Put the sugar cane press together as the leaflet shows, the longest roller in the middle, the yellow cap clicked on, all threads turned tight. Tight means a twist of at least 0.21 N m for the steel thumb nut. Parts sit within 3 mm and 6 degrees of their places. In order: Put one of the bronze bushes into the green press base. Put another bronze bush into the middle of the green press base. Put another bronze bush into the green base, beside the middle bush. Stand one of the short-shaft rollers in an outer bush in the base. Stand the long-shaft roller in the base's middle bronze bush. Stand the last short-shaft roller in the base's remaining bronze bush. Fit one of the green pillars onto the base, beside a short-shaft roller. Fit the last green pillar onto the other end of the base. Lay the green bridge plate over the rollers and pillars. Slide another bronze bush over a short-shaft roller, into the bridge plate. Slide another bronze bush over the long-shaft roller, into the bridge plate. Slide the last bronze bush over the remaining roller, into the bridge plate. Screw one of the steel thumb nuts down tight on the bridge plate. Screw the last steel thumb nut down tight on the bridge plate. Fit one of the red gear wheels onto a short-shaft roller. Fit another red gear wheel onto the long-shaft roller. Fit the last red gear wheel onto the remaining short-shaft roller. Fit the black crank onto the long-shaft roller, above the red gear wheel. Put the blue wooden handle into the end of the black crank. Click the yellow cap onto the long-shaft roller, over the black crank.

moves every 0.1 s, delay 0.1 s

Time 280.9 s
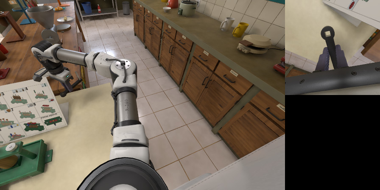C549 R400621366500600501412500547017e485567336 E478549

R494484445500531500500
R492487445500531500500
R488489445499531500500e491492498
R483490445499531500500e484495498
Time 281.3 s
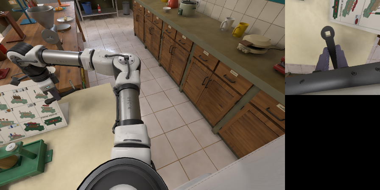C549 R398614344500600501440499580017e488562335 E478549

R479492446499532500500e476492496
R475494448499532500500e471490494
R471495451499531500500e466492492
R468496453500531500500
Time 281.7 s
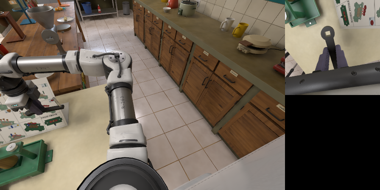C549 R390611323500600500480500598017e479559334 E478549

R466497454500531500500
R465498454500532500500
R465498454500532500500
R465498455500531500500
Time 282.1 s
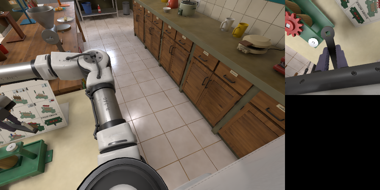C549 R376610304500600500524500597017e463556328 E478549

R465498455499531500500
R465497455499531500500
R465497455500531500500
R466498455500531501500
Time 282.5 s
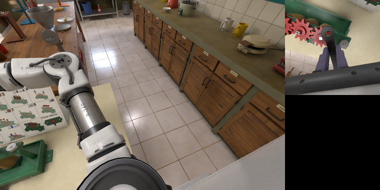C549 R362609285501600500563500577017e445553319 E478549

R467500456500530501500
R472502463499526500500
R480506474499519500500
R489507486500511500500
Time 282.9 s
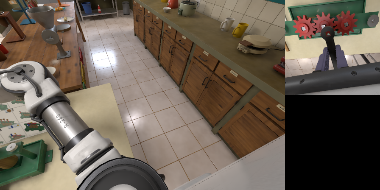C549 R348610268500600500589500546017e430552305 E478549

R495504495
hold
hold
hold
